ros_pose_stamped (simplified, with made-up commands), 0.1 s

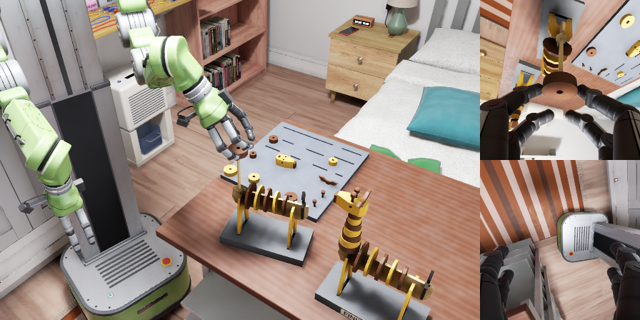R 387 -194 93, -23 0 -97, -97 1 23, 126, tips 18 -74 147, 18 74 147, -18 74 147, -18 -74 147. L 630 169 292, 42 39 -82, -69 73 0, 40, tips 18 28 146, 18 -29 146, -18 -15 143, -18 15 143. Base. Camera 1234 -314 855, -62 48 -62, 63 78 -3
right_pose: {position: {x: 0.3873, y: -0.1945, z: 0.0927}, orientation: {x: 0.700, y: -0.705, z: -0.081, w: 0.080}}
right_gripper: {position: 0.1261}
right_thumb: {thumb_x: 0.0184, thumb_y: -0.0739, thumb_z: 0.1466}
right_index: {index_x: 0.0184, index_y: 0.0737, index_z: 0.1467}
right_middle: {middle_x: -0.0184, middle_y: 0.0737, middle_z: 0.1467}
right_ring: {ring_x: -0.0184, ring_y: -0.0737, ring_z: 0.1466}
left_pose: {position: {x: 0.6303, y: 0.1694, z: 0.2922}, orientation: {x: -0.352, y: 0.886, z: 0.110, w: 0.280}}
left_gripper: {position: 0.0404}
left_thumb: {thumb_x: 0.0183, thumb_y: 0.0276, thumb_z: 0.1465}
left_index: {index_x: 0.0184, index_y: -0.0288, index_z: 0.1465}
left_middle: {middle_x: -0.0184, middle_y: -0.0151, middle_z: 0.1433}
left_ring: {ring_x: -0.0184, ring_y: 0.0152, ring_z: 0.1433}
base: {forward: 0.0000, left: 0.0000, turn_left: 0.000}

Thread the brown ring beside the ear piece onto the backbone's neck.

right_pose: {position: {x: 0.3873, y: -0.1943, z: 0.0927}, orientation: {x: 0.700, y: -0.705, z: -0.081, w: 0.081}}
right_thumb: {thumb_x: 0.0184, thumb_y: -0.0738, thumb_z: 0.1467}
right_index: {index_x: 0.0184, index_y: 0.0736, index_z: 0.1467}
right_middle: {middle_x: -0.0184, middle_y: 0.0736, middle_z: 0.1467}
right_ring: {ring_x: -0.0184, ring_y: -0.0732, ring_z: 0.1472}
left_pose: {position: {x: 0.6298, y: 0.1691, z: 0.2533}, orientation: {x: -0.352, y: 0.887, z: 0.110, w: 0.280}}
left_gripper: {position: 0.0255}
left_thumb: {thumb_x: 0.0183, thumb_y: 0.0177, thumb_z: 0.1441}
left_index: {index_x: 0.0184, index_y: -0.0142, index_z: 0.1431}
left_middle: {middle_x: -0.0184, middle_y: -0.0155, middle_z: 0.1434}
left_ring: {ring_x: -0.0184, ring_y: 0.0156, ring_z: 0.1433}
